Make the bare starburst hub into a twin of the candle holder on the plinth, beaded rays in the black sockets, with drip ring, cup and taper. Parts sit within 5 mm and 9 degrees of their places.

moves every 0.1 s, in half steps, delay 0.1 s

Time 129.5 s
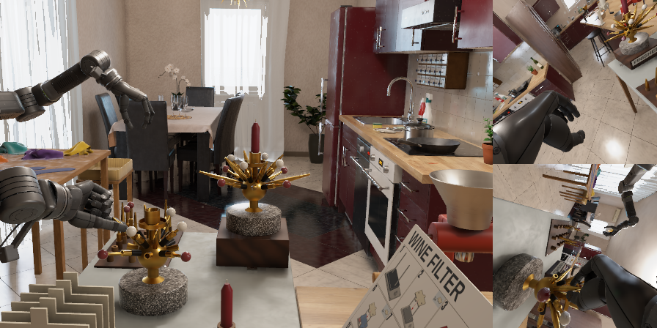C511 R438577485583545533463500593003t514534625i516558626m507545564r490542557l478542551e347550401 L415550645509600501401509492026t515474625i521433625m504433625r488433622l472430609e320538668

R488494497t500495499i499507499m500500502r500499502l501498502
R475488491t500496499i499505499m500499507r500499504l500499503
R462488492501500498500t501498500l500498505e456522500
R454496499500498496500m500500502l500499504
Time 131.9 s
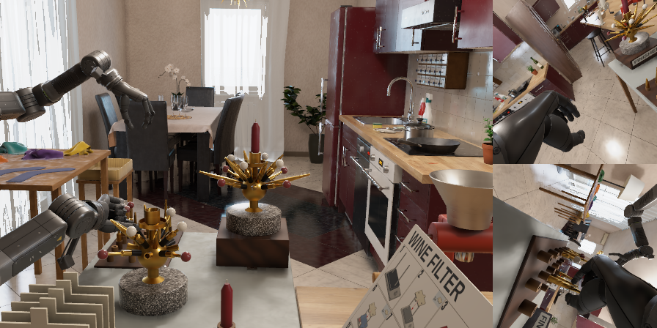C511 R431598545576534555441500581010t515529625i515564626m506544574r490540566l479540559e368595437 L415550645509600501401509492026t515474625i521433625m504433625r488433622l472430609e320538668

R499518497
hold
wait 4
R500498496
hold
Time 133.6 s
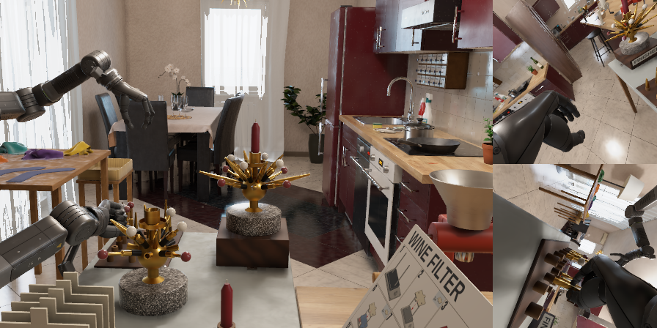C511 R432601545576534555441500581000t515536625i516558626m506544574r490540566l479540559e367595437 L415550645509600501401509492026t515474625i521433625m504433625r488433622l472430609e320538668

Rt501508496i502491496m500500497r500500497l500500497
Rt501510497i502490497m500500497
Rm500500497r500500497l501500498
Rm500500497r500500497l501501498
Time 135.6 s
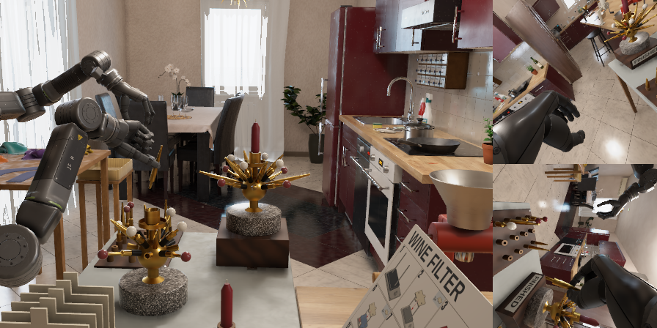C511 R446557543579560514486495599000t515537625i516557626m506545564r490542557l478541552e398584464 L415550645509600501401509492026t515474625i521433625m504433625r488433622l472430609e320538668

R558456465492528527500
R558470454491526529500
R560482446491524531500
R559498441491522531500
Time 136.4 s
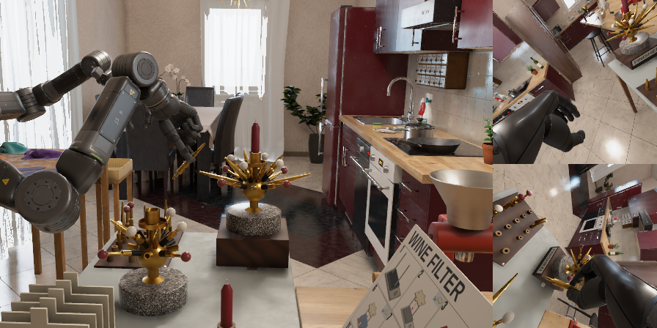C511 R469552524545587481520511597000t515537625i516557626m506545564r490542557l478541552e411561469 L415550645509600501401509492026t515474625i521433625m504433625r488433622l472430609e320538668

R541542437489508534500
R539548438491508535500
R535550437490506537500
R532554438490504537500
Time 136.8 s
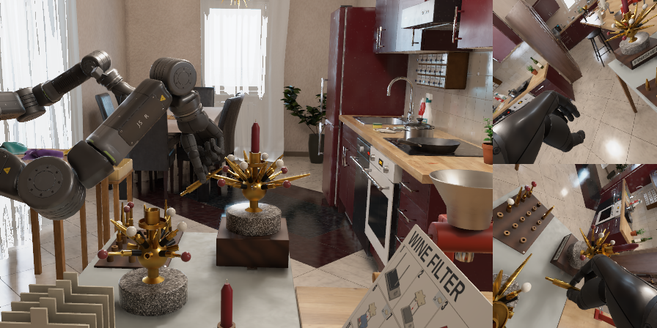C511 R477561511521594472522523595000t515537625i516557626m506545564r490542557l478541552e413555469 L415550645509600501401509492026t515474625i521433625m504433625r488433622l472430609e320538668

R529560436491500535500
R524564436493500530500
R520564437496500523500
R511558446498500514500
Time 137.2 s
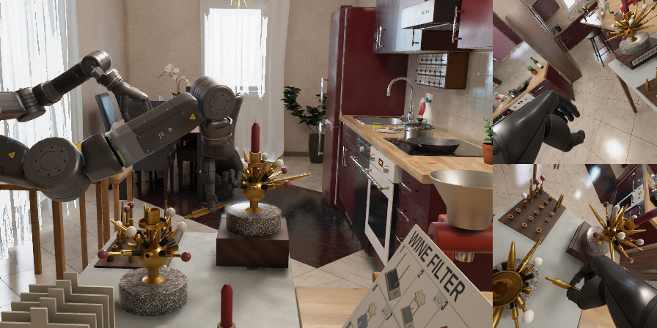C511 R482573499497594466516534593000t515537625i516557626m506545564r490542557l478541552e415547471 L415551645509600501401509492026t515474625i521433625m504433625r488433622l472430609e320538668

R503546460499500506500
R492530474499500502500
R485518484
R487506494
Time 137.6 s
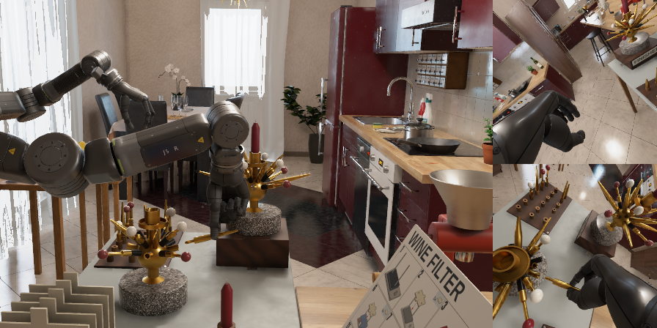C511 R483583490490593465514536592000t515537625i516557626m506545564r490542557l478541552e415547470 L415550645509600501401509492026t515474625i521433625m504433625r488433622l472430609e320538668

hold
hold
hold
hold
hold
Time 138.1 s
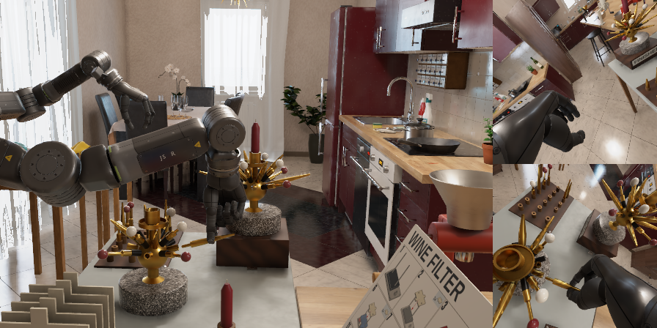C511 R482584490490593465514536592000t515537625i516557626m506545564r490542557l478541552e415549469 L415550645509600501401509492026t515474625i521433625m504433625r488433622l472430609e320538668

R496498498
hold
R496498498
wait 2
R495498496500502500500
R494496495501506498500
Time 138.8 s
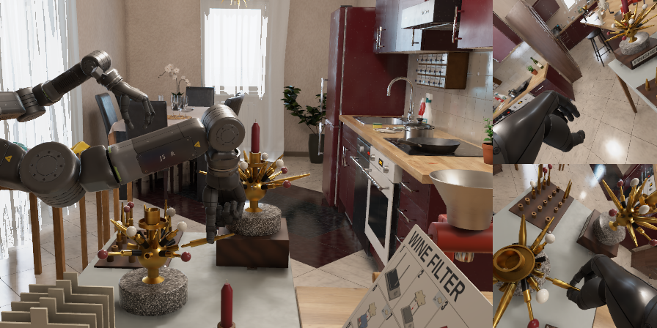C511 R482584490490593465514536592000t515537625i516557626m506545564r490542557l478541552e415550468 L415550645509600501401509492026t515474625i521433625m504433625r488433622l472430609e320538668

R493496497
R492498499
R487500499
R483502499
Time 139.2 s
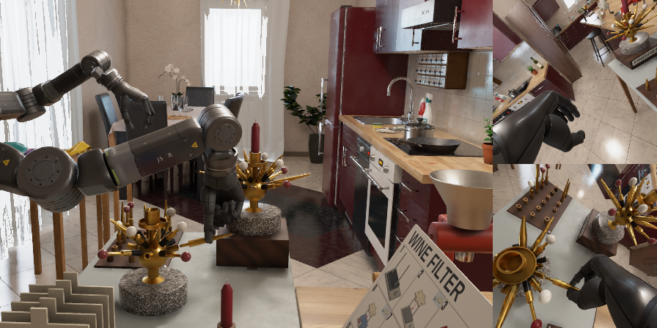C511 R481584489490593466516535592000t515537625i516557626m506545564r490542557l478541552e414552467 L415550645509600501401509492026t515474625i521433625m504433625r488433622l472430609e320538668

R480504500t502508498
R478504499
R479504497
R481502498
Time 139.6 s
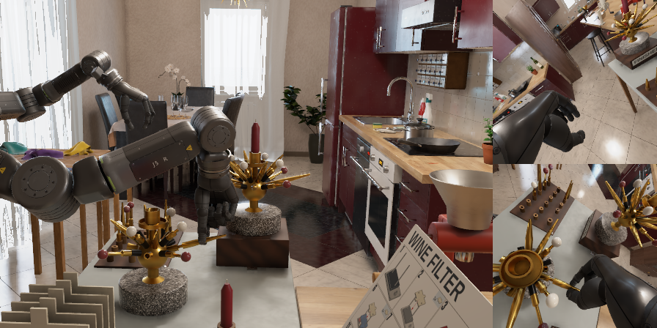C511 R478585490490593466516535592000t516536625i517557626m506545564r490542557l478541552e412556464 L415550645509600501401509492026t515474625i521433625m504433625r488433622l472430609e320538668

R487502499
hold
hold
hold
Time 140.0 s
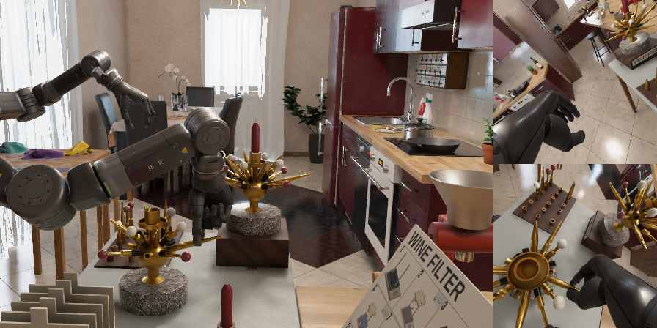C511 R476585490490593466516535592000t516536625i516557626m506545564r490542557l478541552e411558463 L415550645509600501401509492026t515474625i521433625m504433625r488433622l472430609e320538668

hold
Rt501505499i501495499
R496498498503500499500t501500500i500499500
Rt500499500i500501500
R499498497500500500500t500498500i500501500
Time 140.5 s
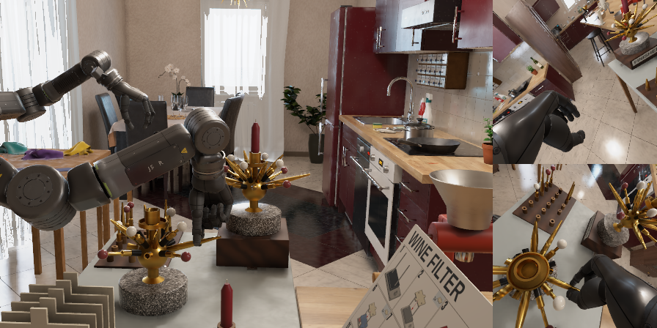C511 R475585490490594467516535592001t515535625i516558626m506545564r490542557l478541552e411558462 L415550645509600501401509492026t515474625i521433625m504433625r488433622l472430609e320538668

R499498497t501498500i500502500
R498494499t501497500i500503500
R498484504t500493499i499507499m500500502r500499502l500499502
R501468512t500495499m500499506r500497504l501497503
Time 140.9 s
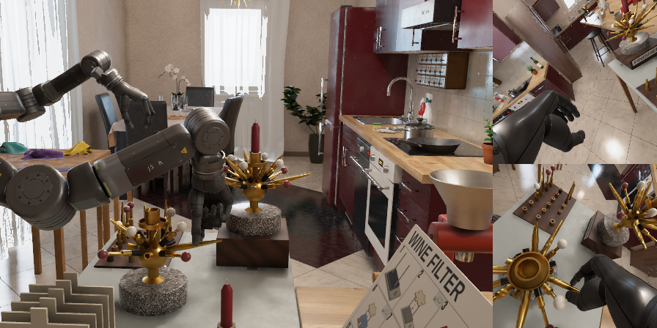C511 R475585489490594466516535592006t516532625i516561626m506545564r490542557l478541552e411558462 L415550645509600501401509492026t515474625i521433625m504433625r488433622l472430609e320538668

R504450526m500499504r500498506l500499505
R505438542502500496500t499499500i499501500m500497505r500500504
R503432561503500493500m500499504r500500502l501499503
R503428576505500489500m500499503r500500502l500500502
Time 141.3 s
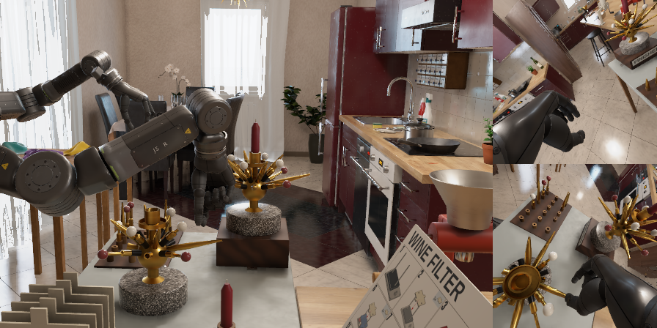C511 R477575496491594467517534592011t515528624i515566626m506542570r490540563l478540557e413553466 L415550645509600501401509492026t515474625i521433625m504433625r488433622l472430609e320538668

R503428587507500484500m500500502r500500502l500500502
R501434590511500481500m500501502r500500502
R497440593513500477500r500500502
R494442596513500475500
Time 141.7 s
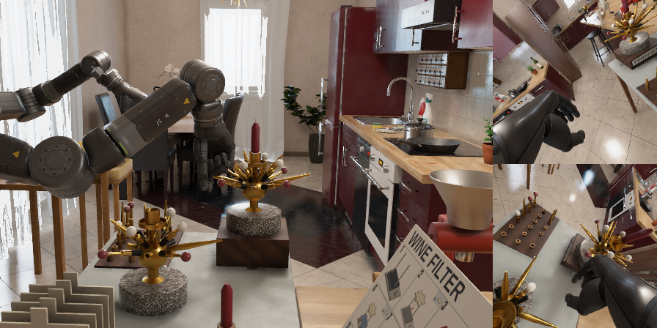C511 R478562514502596472520527594012t515528624i515566626m507543573r490540565l478539559e416548475 L415551645509600501401509492026t515474625i521433625m504433625r488433622l472430609e320538668

R491448597512502474500
R491452599511502476500
R488458604509502475500m500500501e501486538
R484464604508502477500e503476523
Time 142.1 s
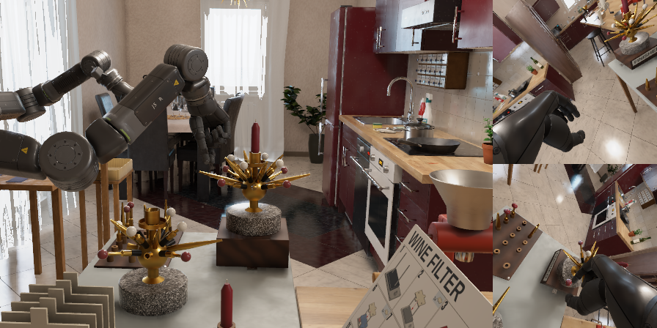C511 R477552535518596479525516596012t515528624i515566626m506543574r490540566l478539559e416547484 L415550645509600501401509492026t515474625i521433625m504433625r488433622l472430609e320538668

R478474607506502476500e502474516
R475482605506502476500e499484530
R470494605505502478500e495498546
R464508604505504480500
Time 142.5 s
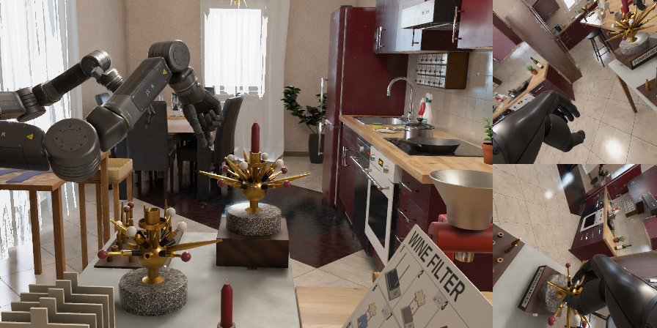C511 R474547557533593482528508596012t515528624i515566626m507543574r490540566l478539559e416542489 L415550645509600501401509492026t515474625i521433625m504433625r488433622l472430609e320538668

R456526598503504479500
R449542589502506481500
R446562572500506480500
R443574558499506482500
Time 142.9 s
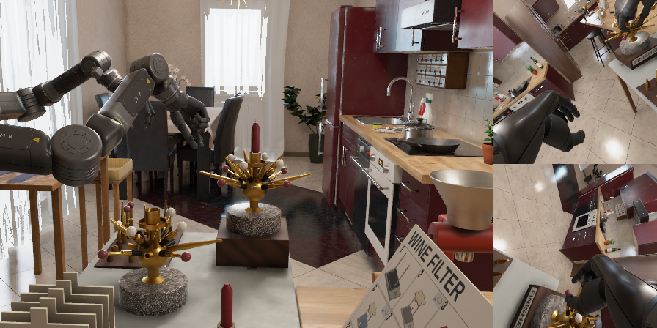C511 R465553577545588482533503595012t515528624i515566626m507543574r490540566l478539559e414547499 L415551645509600501401509492026t515474625i521433625m504433625r488433622l472430609e320538668

R442588542497506481500
R443594529497506483500
R449600516496506485500
R452602509497508488500
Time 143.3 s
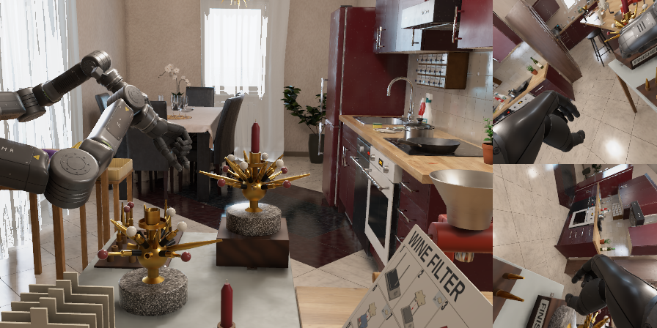C511 R455571585554581478537501593012t515528624i515566626m507543574r490540566l478539559e410559502 L415550645509600501401509492026t515474625i521433625m504433625r488433622l472430609e320538668

R458604501498506490500
R465600495498504495500
R475590491497502497500e480542486
R485576493e484532491
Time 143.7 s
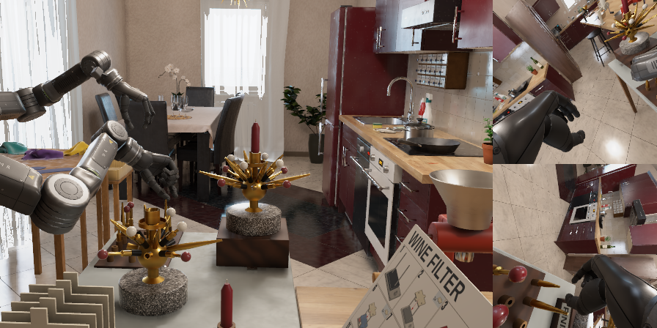C511 R447592586558577474540500592012t515528624i515566626m507543574r490540566l478539559e404572500 L415550645509600501401509492026t515474625i521433625m504433625r488433622l472430609e320538668

R494558495e487522494
R497540497e490518498
R499518497e496508500
Re497504501
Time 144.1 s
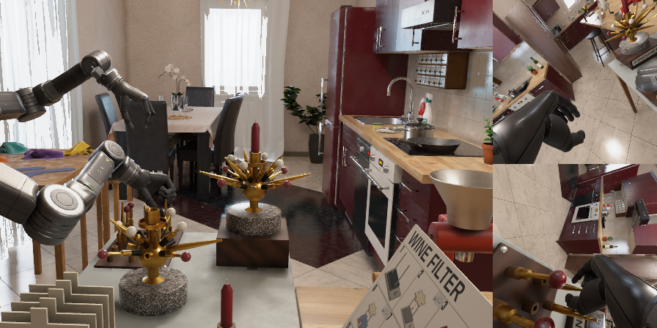C511 R446603585559577474540500592012t515528624i515566626m507543574r490540566l478539559e401577499 L415551645509600501401509492026t515474625i521433625m504433625r488433622l472430609e320538668

hold
hold
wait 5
R500496496t500505500i500494500
R500496496501500498500
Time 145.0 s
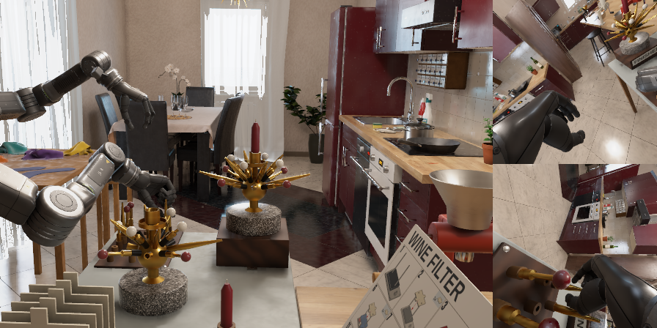C511 R446604585559577474540500592012t515528624i515566626m507543574r490540566l478539559e401578498 L415551645509600501401509492026t515474625i521433625m504433625r488433622l472430609e320538668

R500496496501502498500t500505500i501494500
Rt500504500i501494500
Rt500504500i501494500
Rt500504500
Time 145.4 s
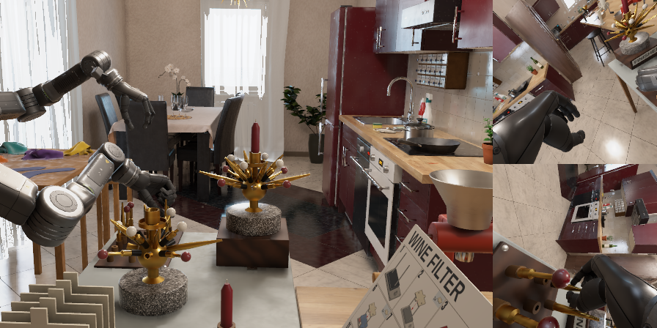C511 R446603585559576474541500591002t515534624i516559626m507543574r490540566l478539559e401578498 L415550645509600501401509492026t515474625i521433625m504433625r488433622l472430609e320538668

Rt501503499i501495498m500500499
Rt501507497i501491496m500500497r500500497l501500498
R499498497t501508497
Rt501509497m500500497r500500497l501501497
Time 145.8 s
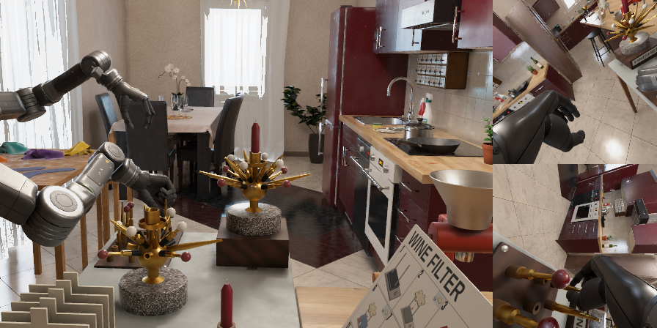C511 R446603585559576474541500591001t515534624i516556626m507543573r490540565l478539559e401578498 L415550645509600501401509492026t515474625i521433625m504433625r488433622l472430609e320538668

Ri501492498m500500497r500500497
R498494499m500500497r500500497l500500498
R498482499m500500497r500500497l500500498
R499468497
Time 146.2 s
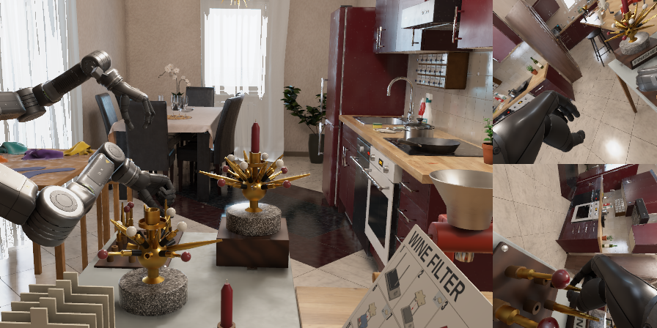C511 R446603585559576474541500591000t515535624i516557626m507543569r490540561l479540555e401578498 L415550645509600501401509492026t515474625i521433625m504433625r488433622l472430609e320538668

R499448497t500508498i501491497m500500497r500501497l500501498
R499430497
R504410495498500504500m500500497l500501498
R512398492493500510500i502491497m500501498r499501499
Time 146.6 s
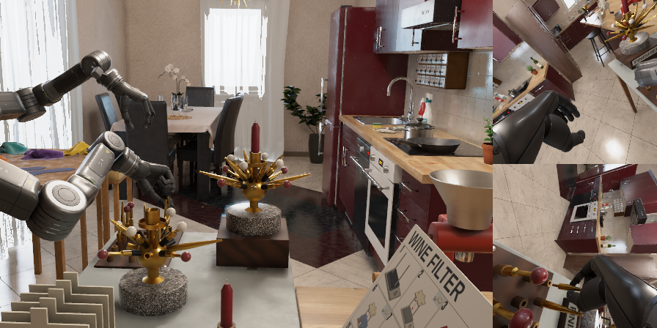C511 R446594585559576474541500591000t515535624i516556626m507544566r490541558l479541553e403574499 L415550645509600501401509492026t515474625i521433625m504433625r488433622l472430609e320538668

R519390487486498516500
R525392478482496520500e528414526
R532398462480496524500e528410517
R538406449481496527500e525410509
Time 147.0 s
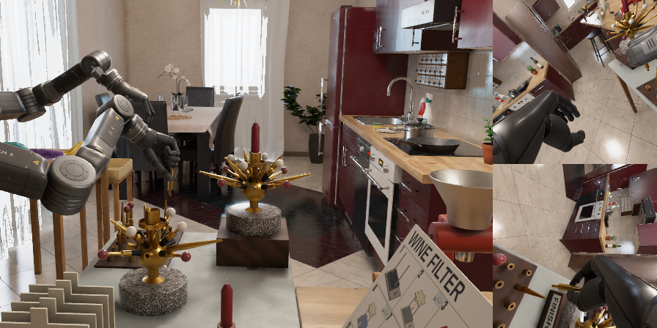C511 R450574583552579468539511591000t515535624i517556626m507545564r490542557l478541552e408561504 L415551645509600501401509492026t515474625i521433625m504433625r488433622l472430609e320538668

R541420433481498529500e525404487
R542432420483498528500e526402468
R544446408486500527500e521414453
R543460401488500526500e517430448
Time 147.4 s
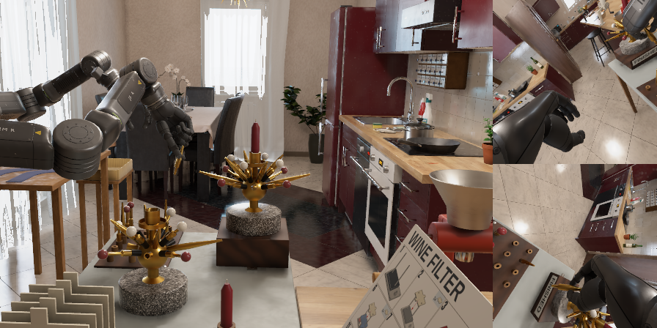C511 R458558570537583458533530589000t515535624i517556626m507545564r490542557l478541552e414542502 L415551645509600501401509492026t515474625i521433625m504433625r488433622l472430609e320538668

R541478395489500524500e513444442
R537488394490500522500
R536496391493502521500
R531506391495504520500
